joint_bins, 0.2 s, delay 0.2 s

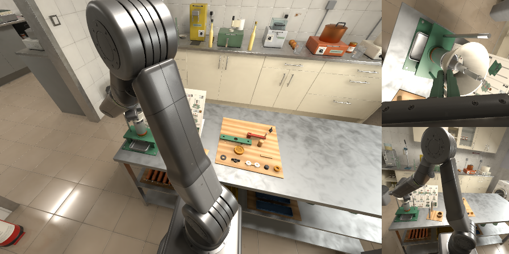R joints -62 32 96 -25 32 -40, 414 426 250, 38 23 -90, 77 45 44, 5. Torso joints 538. Base. Head 13 45. Camera -90 21 762, 69 16 -71, 23 -97 0

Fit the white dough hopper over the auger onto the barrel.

128 128 129 125 127 131 1 128 128 128 128 128 128
